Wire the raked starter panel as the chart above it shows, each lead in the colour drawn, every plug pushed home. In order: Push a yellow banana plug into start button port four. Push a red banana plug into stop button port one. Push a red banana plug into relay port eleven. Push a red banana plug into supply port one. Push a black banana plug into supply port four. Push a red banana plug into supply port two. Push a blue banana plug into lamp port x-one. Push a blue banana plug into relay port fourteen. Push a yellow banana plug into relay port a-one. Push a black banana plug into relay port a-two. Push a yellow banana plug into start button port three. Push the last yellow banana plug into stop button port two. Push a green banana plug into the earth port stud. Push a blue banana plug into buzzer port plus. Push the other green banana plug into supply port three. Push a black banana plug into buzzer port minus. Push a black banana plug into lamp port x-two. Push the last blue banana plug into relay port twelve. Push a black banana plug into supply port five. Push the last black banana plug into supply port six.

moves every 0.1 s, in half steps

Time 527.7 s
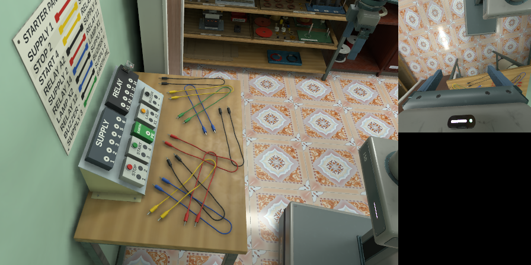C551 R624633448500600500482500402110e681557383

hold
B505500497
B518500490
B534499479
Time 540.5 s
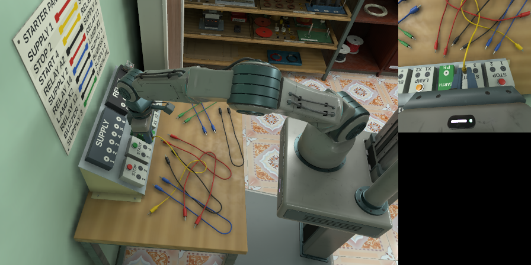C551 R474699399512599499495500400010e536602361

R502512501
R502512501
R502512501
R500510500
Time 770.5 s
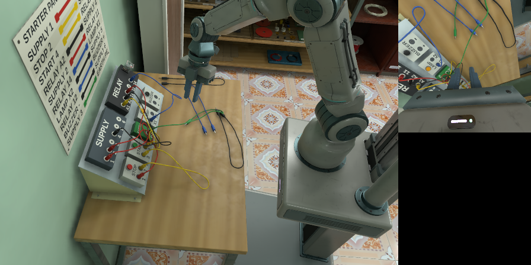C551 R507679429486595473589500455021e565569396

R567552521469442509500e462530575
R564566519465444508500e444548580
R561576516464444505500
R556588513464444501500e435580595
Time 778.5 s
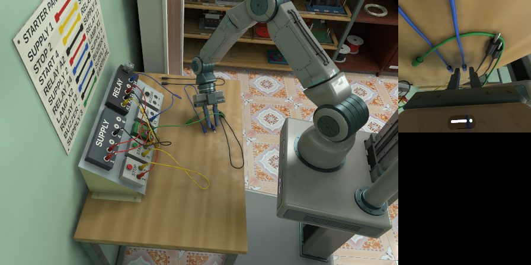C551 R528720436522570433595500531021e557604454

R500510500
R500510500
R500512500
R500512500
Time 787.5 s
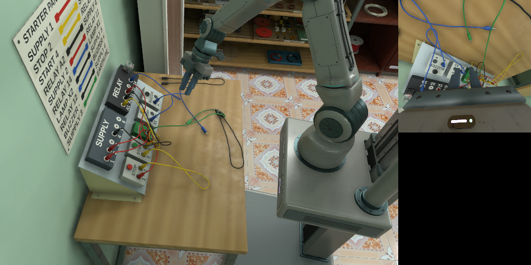C551 R499687445464588470563500422021e572574430

R529592485473470529500
R522592486475474525500
R515584492481480517500
R510572494486486511500
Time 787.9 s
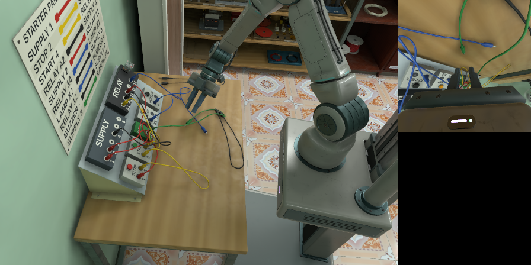C551 R505708442456571444578500438021e570591452

R506556496493492505500
R503540499496496503500
R501522498
R501508498
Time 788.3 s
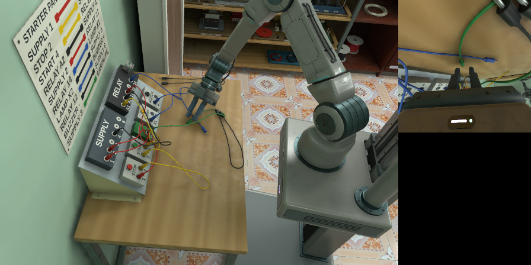C551 R506717442456567440581499441021e569600459

hold
hold
R497500501
R495504502
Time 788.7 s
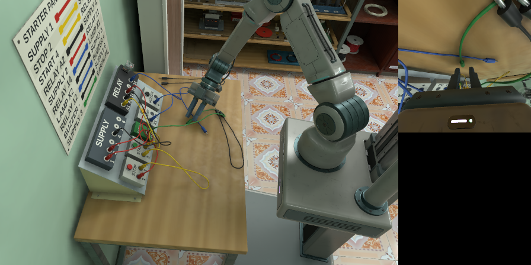C551 R506717442456567440581500441021e569600459

R491506500502498501500
R491506500
R494508499
R500510500
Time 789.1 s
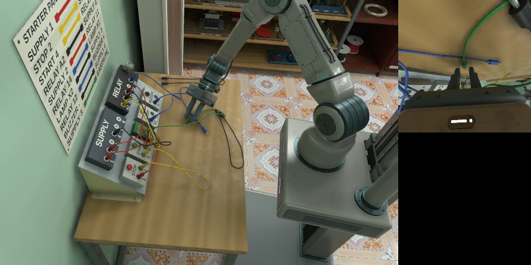C551 R504719442457567440581500442021e567601460

R500512500
R500512500
R500512500
R500512500
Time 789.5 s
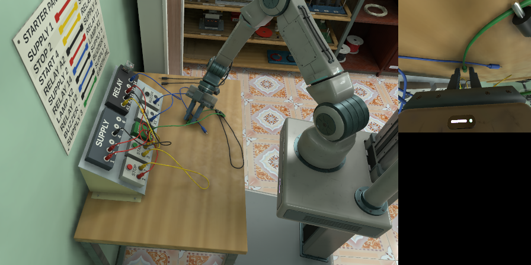C551 R504721442457567440581500442021e567603461

R500512500
R500500500
hold
hold
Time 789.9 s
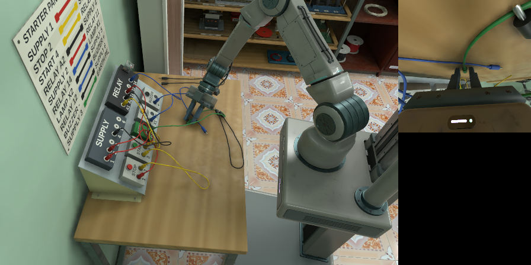C551 R504722442457567440581500442021e567604461

hold
hold
hold
R500500500500500500479
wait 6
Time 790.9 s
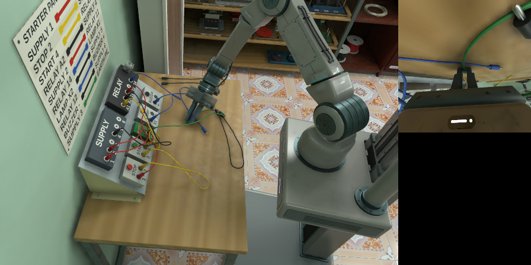C551 R504722442457567440581500442010e567604461

hold
R504476506501502498500
R510448511504504495500
R519424520508508493500
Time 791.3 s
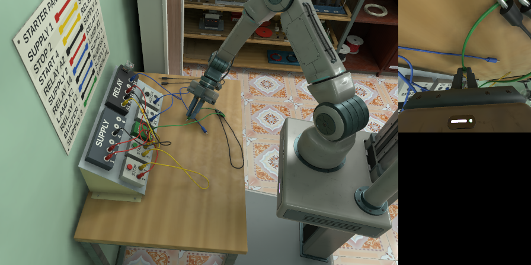C551 R506714443457569442580500440010e569599458

R523412526511512492500
R525406527514516489500
R521406521517518484500
R510404507518522480500
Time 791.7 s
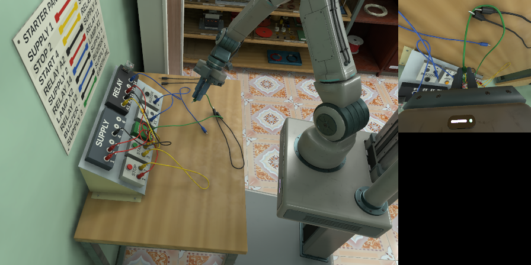C551 R510694449458580456572500430010e576580443

R495406493519524478500
R476416475520524476500
R459428460519524478500
R446440450517524477500
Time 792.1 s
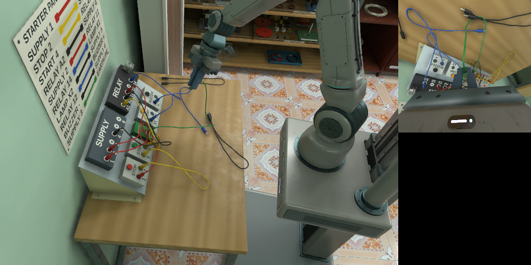C551 R504677442466591476558500418010e579567420

R442450441513524477500
R437462437512524479500
R436470434509524480500
R435476431509524482500
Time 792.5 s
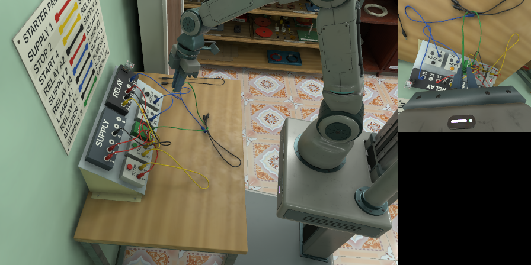C551 R491669428478597489543500410010e575566407

R433484430507524481500
R432492430506524483500
R432496430506524483500
R433500428503522484500
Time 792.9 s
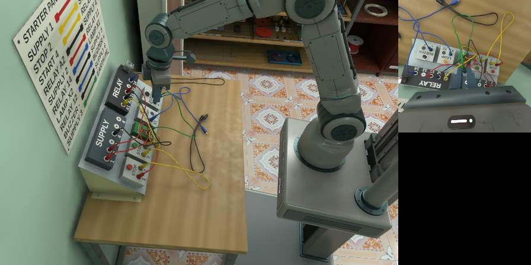C551 R477667413490599497527500404010e563571399

R432502425503522484500
R431508427503524484500
R433514428502528486500e426560456
R433522430502530487500
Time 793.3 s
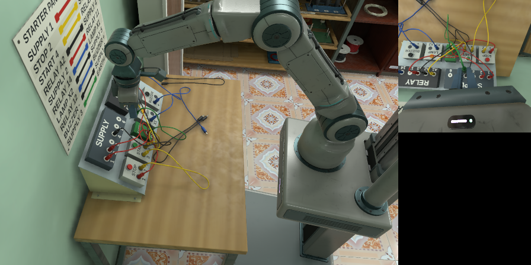C551 R462670397502600500508500400010e547582391

R435532436501528489500
R449548458499520493500
R464556483498510499500
R477548498
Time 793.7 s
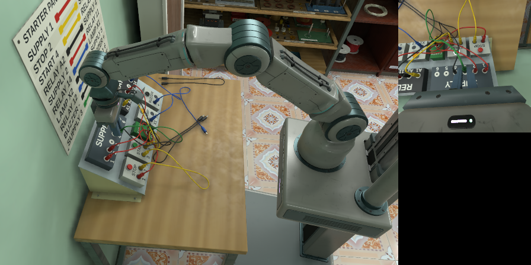C551 R453679389507600500495500400010e534596386

R484536501
R493520501500500500500
hold
hold
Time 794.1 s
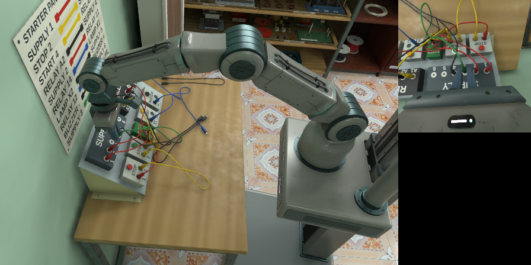C551 R451683390506600499495500400010e532600386

hold
R500500500
R500502500
R500506500
R497508501
R495510502
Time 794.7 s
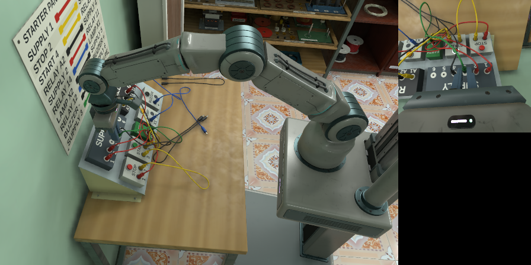C551 R451684390506600499495500400010e531600386

R493510501
R493510501
R493508501
R493508501
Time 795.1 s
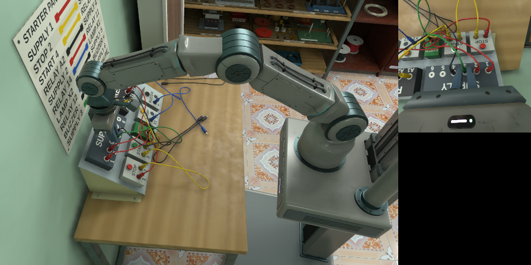C551 R449687390506600499495500400010e530603386

R493508501
R491510500
R491512500
R488512501
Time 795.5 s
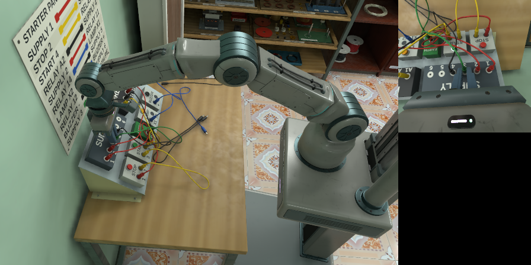C551 R448688390507600499495500400010e529605386

R500500500500500500500
R500500500
hold
hold
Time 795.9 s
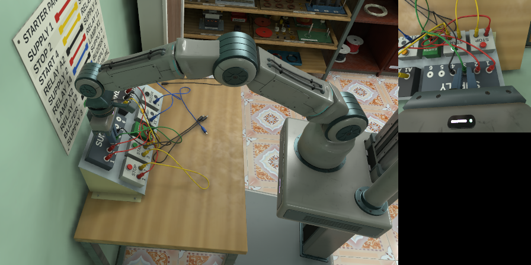C551 R448688390507600499495500400010e529604387

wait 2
R498500499
R496502500499500502500
R493506501
R490510502
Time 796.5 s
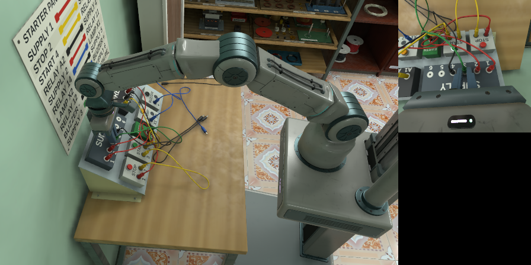C551 R448688390507600499495499400010e528605387

R487514500
R484518501501500503500
R482520500
R482522500
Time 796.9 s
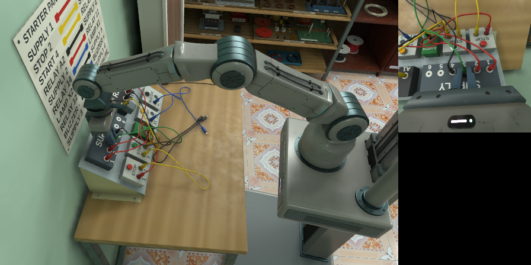C551 R447689390508600499495500400010e527607387

R487518500
hold
hold
R493508501
R497502501499500502511
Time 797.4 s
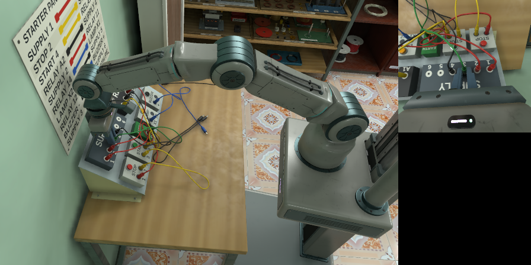C551 R447689390508600499495500400011e527607387

R498500499
hold
hold
R502494501
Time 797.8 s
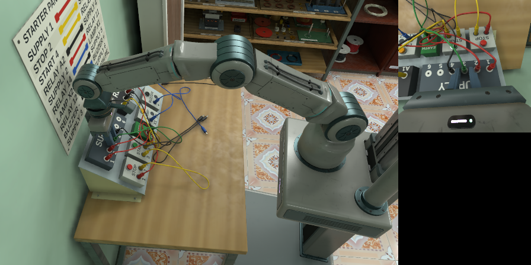C551 R447689390507600499495499400021e527607387

R502472501
R505446503502500501500
R513424515
R519418534501498503500
